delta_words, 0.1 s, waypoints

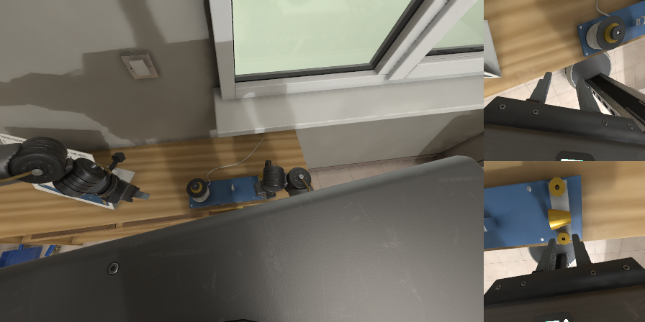R 105 784 232, -1 100 7, 97 -1 24, 29. L -357 618 180, 18 98 9, 90 -12 -42, 46. Base. Camera 848, 0 90 44, 100 0 0

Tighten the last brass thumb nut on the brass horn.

R down 4 away 1 ccw 46 tipright 3 L away 1 tipaway 0 B500500500
